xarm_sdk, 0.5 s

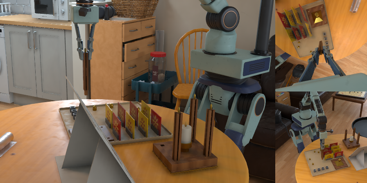R 584 -215 268, 0 0 -100, 93 -38 1, 17. Base. Camera 1332 952 535, -63 -72 -29, -76 65 2
arm.set_servo_cartesian([584.1, -215.2, 267.7, 179.7, 0.1, 67.9])
arm.set_gripper_position(106)
base.move(0.0, 0.0, 0.0)

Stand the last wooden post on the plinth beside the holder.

arm.set_servo_cartesian([578.4, -91.8, 284.8, 179.9, 0.0, 67.9])
arm.set_gripper_position(2)
base.move(-0.1, -0.1, 0.0)
